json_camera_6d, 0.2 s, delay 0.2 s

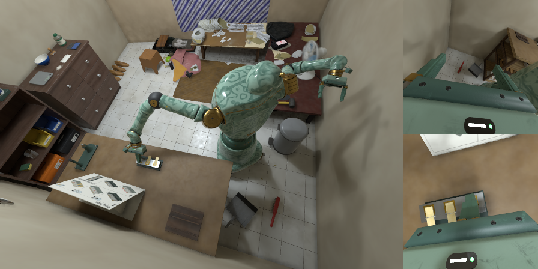R -426 178 1220, -3 88 47, -96 -16 24, 0. L 750 -213 1043, -19 98 2, -98 -19 10, 110. Base. Camera 1141, -14 -46 -87
{"right": {"position": [-0.426, 0.178, 1.220], "rotation": [-0.287, 0.445, -0.848, -0.957, -0.161, 0.239], "gripper": 0.000}, "left": {"position": [0.750, -0.213, 1.043], "rotation": [-0.105, -0.005, -0.994, -0.977, -0.187, 0.104], "gripper": 0.110}, "base": [0.000, 0.000, 0.000]}

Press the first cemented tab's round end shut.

{"right": {"position": [-0.426, 0.178, 1.220], "rotation": [-0.287, 0.446, -0.848, -0.957, -0.162, 0.239], "gripper": 0.000}, "left": {"position": [0.750, -0.213, 1.043], "rotation": [-0.105, -0.004, -0.994, -0.977, -0.187, 0.104], "gripper": 0.110}, "base": [0.000, 0.000, 0.000]}
